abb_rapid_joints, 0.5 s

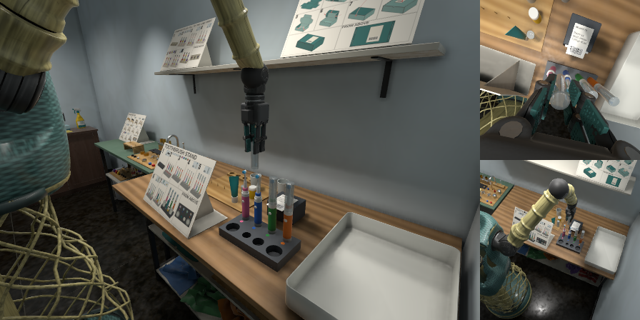R joints 151 27 -15 114 -28 -32 1, 610 -496 1126, 1 1 -100, -7 -100 -1, 24. Torso joints 812. Base. Camera 7 -945 1335, 72 62 -32, 65 -76 -2
MoveAbsJ [151.1,27.1,-15.1,114.4,-27.7,-32.1,0.7], vmax, fine, tool0;
g_MoveTo 24.3;
Set_torso [812.3];
Set_base [0.0,0.0,0.0];

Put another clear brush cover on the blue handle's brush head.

MoveAbsJ [153.6,28.7,-18.6,115.1,-29.0,-32.6,-1.5], vmax, fine, tool0;
g_MoveTo 1.4;
